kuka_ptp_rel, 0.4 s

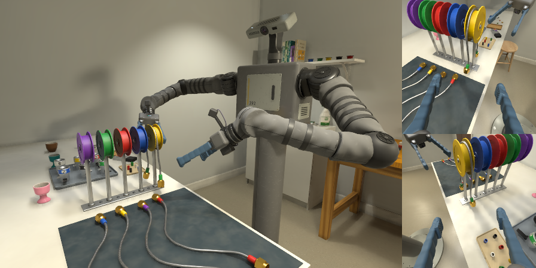R joints 66 86 -83 107 -57 46 -90, 502 -338 156, 40 71 -58, 90 -41 12, 124. L joints 48 43 -55 114 -123 59 -37, 531 17 157, 30 -76 -58, -95 -28 -14, 124. Camera 1012 597 407, -65 -73 -21, -75 67 0

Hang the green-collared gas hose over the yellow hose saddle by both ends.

R: PTP_REL {A1 0.01, A2 0.49, A3 0.21, A4 0.38, A5 -0.15, A6 0.03, A7 0.20}
L: PTP_REL {A1 0.09, A2 0.33, A3 0.17, A4 0.46, A5 0.10, A6 0.19, A7 0.18}
L: GRIP(124.0)
